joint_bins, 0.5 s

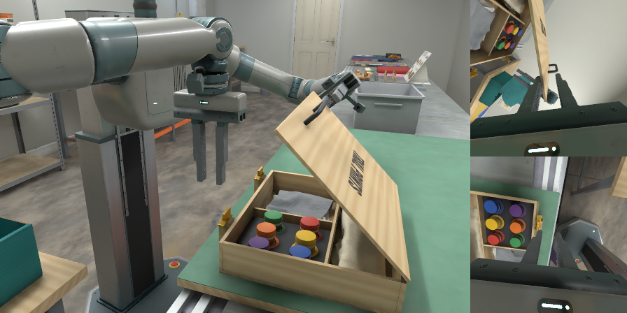R joints 96 55 -87 133 -82 93 -23, 446 -250 168, 0 0 -100, -98 -19 0, 30. L joints 49 53 -50 115 -45 34 -104, 571 79 272, 16 -99 -3, 72 10 69, 34. Torso joints 667. Base. Camera 820 -776 447, -49 80 -35, 85 52 1

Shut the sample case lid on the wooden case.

128 128 128 128 128 128 128 60 144 130 108 136 93 154 118 66 128 128 128 128
